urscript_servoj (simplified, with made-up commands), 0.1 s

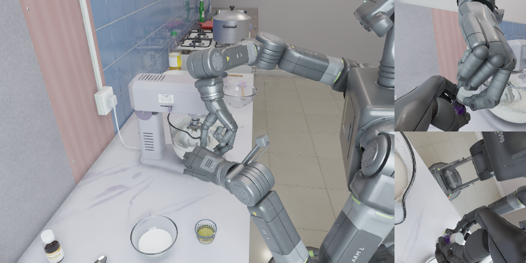R joints 113 -8 -90 62 -56 91 48, 440 163 226, 32 40 -86, -87 -24 -43, 18, tips 15 30 124, 23 62 125, 6 63 125, -10 41 57, -22 42 51. L joints 19 19 10 134 52 -76 25, 460 171 181, 33 -64 -69, -90 2 -44, 20, tips 17 -26 124, 22 -58 125, 4 -63 125, -12 -63 121, -28 -58 109. Torso joints 225. Camera 264 775 666, 28 -81 -52, -95 -32 -1
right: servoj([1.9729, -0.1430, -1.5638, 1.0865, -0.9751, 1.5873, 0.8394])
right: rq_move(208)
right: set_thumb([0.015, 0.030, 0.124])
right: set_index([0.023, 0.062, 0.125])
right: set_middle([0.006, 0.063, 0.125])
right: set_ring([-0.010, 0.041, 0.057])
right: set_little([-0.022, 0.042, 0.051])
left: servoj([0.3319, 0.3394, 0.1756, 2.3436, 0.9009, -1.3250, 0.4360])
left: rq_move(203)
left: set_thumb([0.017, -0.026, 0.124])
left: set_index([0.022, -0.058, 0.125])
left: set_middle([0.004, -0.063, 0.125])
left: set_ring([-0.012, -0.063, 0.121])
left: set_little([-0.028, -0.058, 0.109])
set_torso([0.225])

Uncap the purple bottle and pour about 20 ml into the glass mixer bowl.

right: servoj([2.0245, -0.2279, -1.6016, 1.0504, -1.0812, 1.7113, 0.5414])
right: rq_move(249)
right: set_thumb([0.018, 0.053, 0.115])
right: set_index([0.021, 0.050, 0.121])
right: set_middle([0.005, 0.051, 0.120])
right: set_ring([-0.011, 0.042, 0.056])
right: set_little([-0.022, 0.041, 0.051])
left: servoj([0.3305, 0.3408, 0.1826, 2.3420, 0.9102, -1.3237, 0.4344])
left: rq_move(243)
left: set_thumb([0.014, -0.059, 0.111])
left: set_index([0.020, -0.043, 0.119])
left: set_middle([0.005, -0.051, 0.119])
left: set_ring([-0.011, -0.055, 0.119])
